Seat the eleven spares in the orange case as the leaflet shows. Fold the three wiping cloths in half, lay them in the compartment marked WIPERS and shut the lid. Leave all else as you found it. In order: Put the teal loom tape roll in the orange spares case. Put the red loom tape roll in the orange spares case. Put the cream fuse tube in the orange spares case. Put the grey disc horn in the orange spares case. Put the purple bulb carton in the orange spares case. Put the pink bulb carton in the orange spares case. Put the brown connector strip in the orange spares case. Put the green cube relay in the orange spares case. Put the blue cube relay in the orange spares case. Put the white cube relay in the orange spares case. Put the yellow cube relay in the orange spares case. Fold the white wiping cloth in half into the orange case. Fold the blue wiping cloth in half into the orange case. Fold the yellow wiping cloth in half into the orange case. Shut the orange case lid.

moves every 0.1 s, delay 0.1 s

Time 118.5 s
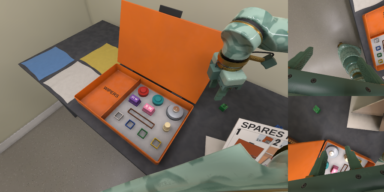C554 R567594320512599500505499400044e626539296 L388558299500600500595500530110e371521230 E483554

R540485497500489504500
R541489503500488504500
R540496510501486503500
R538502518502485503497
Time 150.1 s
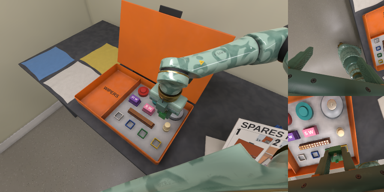C555 R520619311501600500580499440027e592547322 L388558299500600500595500530110e371521230 E483554

R463528488
R468532489
R475536491
R484536494
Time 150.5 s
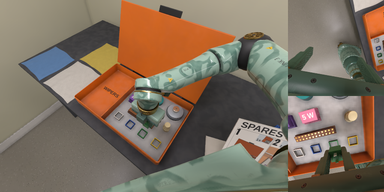C554 R506632307501600500580499440027e574557326 L388558299500600500595500530110e371521230 E483554

R492532496
R497525497500500501500
R498518498
R499509499
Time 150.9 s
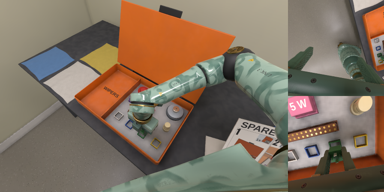C555 R502645305500600500580500440027e568566324 L388558299500600500595500530110e371521230 E483554

hold
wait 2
R500500500
R500501500
R500503500
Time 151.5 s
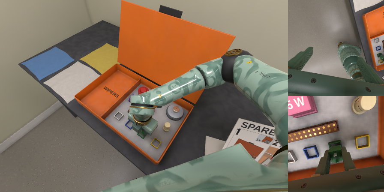C555 R502647305500600500580500440027e568567324 L388558299500600500595500530110e371521230 E483554

R500504500
R500503500
R500503500
R500504500
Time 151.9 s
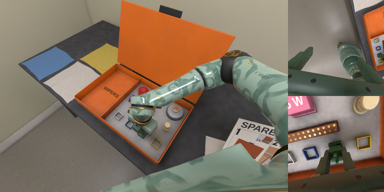C555 R502648306500600500580500440027e568568323 L388558299500600500595500530110e371521230 E483554

R501504500
R501503499
R500503499
R500504500
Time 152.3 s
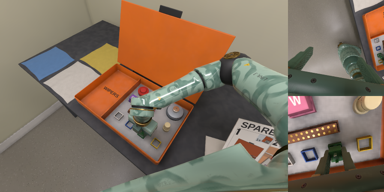C555 R502650306500600500580500440027e568569323 L388558299500600500595500530110e371521230 E483554

R500504500
R500503500
R500503500
R500504499
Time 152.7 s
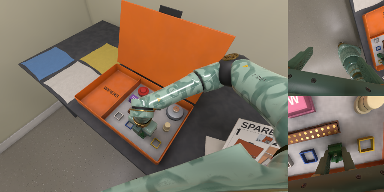C555 R502652306500600500580500440027e567570322 L388558299500600500595500530110e371521230 E483554

R500504499
R500500500
hold
hold
hold
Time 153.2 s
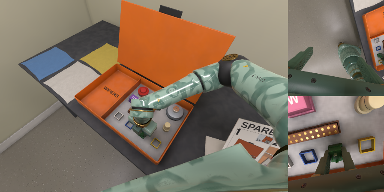C554 R502652306500600500580500440027e567570322 L388558299500600500595500530110e371521230 E483554

hold
hold
R501500499500500500513
hold
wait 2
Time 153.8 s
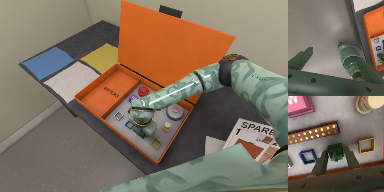C555 R502652306500600500580500440040e567570322 L388558299500600500595500530110e371521230 E483554

hold
hold
R500493500
R500485500
R500477499
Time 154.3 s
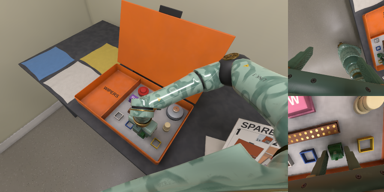C555 R502650306500600500580500440040e568570323 L388558299500600500595500530110e371521230 E483554

R501471499
R506465502
R512461504
R522464506
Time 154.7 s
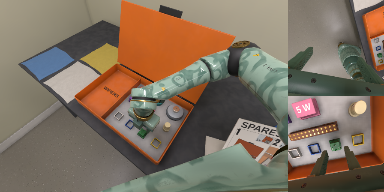C555 R504636306500600500580500440040e570562325 L388558299500600500595500530110e371521230 E483554

R530468508
R534470509
R534472509
R535474508
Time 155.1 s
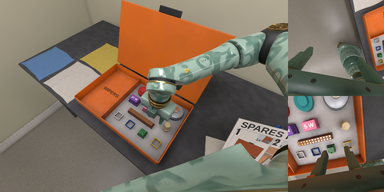C555 R517622310500600500580500440040e584551325 L388558299500600500595500530110e371521230 E483554

R537475507500501499500
R539476506500502500500
R540478505500503500500
R541480504500504499500
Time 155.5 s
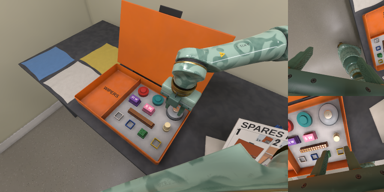C555 R533611313499600500579501438040e602542318 L388558299500600500595500530110e371521230 E483554

R542482504500505499500
R542482504499505499500
R542482503499504499503
R542482503500504500500
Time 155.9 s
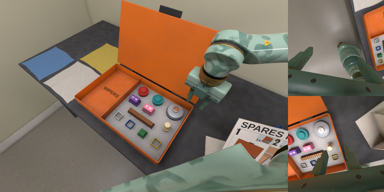C555 R551603315500600500574500433040e620538303 L388558299500600500595500530110e371521230 E483554

R542482504500504500500
R542482503500504499500
R543483503500505499500
R544486503500505499500
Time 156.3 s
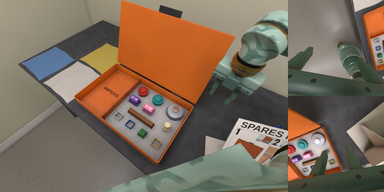C554 R570595316499600500570501429043e632538284 L388558299500600501595500530110e371521230 E483554

R545489502500504499500
R546492500500504499500
R546495498500504499500
R546499498500504499500e505505466
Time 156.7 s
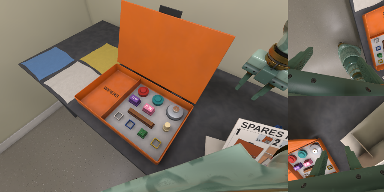C554 R589590317499600500565501424043e638541266 L388558299500600501595500530110e371521230 E483554

R547503497500504499500e503506467
R547505496500504499500e501505470
R547505496500504499503
R547505495499504499500
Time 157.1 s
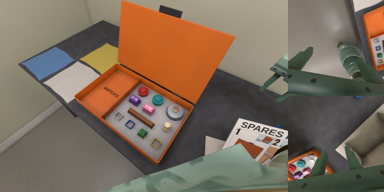C554 R609591316499600501561501421043e639543251 L388558299500600501595500530110e371521230 E483554

R547504495499503499500
R547504496500503499500e499500484
R546505496500504499500e499501487
R546508495500504499500e499499493
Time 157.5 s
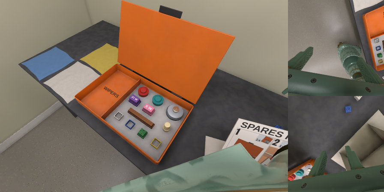C555 R629594314499600500557501418046e639543243 L388559299500600501595500530110e371521230 E483554

R545513495500504499500e499501494
R541520496e499505497
R536526497500502499500e500506501
R530533497e501509503
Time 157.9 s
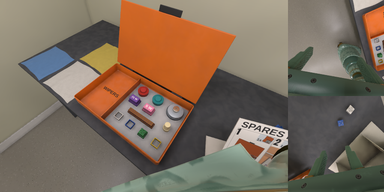C555 R647599312499600500553501415046e639542240 L388558298500600500595500530110e371521230 E483554

R525537497e499510506
R519535498e499511506
R514529499
R510521499
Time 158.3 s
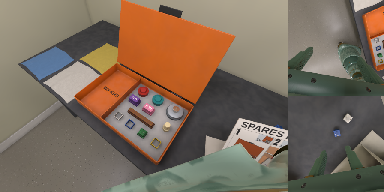C555 R657615311499600500552500415046e639547242 L388558299500600501595500530110e371521230 E483554

R507515498
R504507499
hold
R500500500
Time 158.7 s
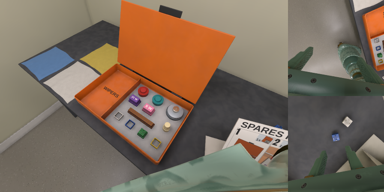C554 R660621311499600500552500415046e639549244 L388558299500600501595500530110e371521230 E483554

hold
hold
Re501493501
R500499500e503484504
Re502479506 Le500500500
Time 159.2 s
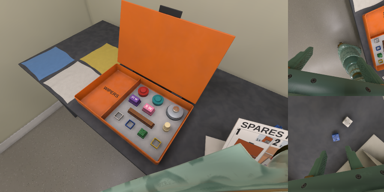C554 R660621311500600500552500415046e639548244 L388558299500600501595500530110e371521230 E483554

Re502480507
Re501480507
Re500479507
Re500483508
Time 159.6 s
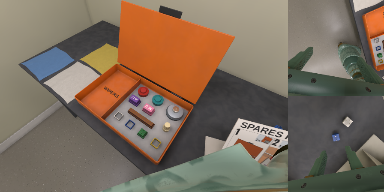C554 R660621311500600500552500415046e640539247 L388559299500600501595500530110e371521230 E483554

Re500484509
Re499482509
Re499487508
hold
